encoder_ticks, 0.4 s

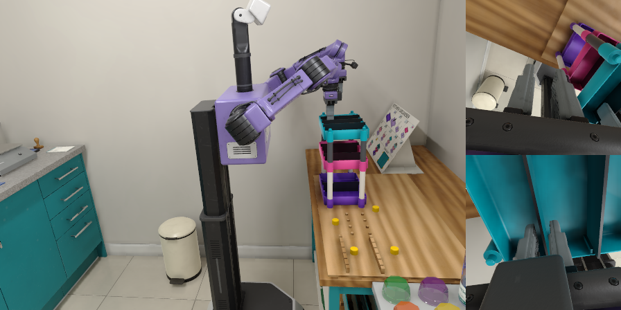R joints 124 -16 76 70 -21 -98 108, 388 183 1154, 0 0 -100, 0 -100 0, 18. L joints 115 73 90 106 -18 -145 -74, 440 361 1217, 0 -1 -100, 24 -97 1, 25. Torso joints 835. Base. Camera 232 -1342 1550, -17 93 -33, 98 15 -9
3457,1866,2907,2843,1810,937,3277,18,3356,2884,3078,3251,1842,403,1210,25,835,0,0,2048

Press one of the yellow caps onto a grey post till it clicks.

3466,1866,2913,2835,1823,922,3279,18,3356,2884,3078,3252,1842,403,1210,25,835,0,0,2048
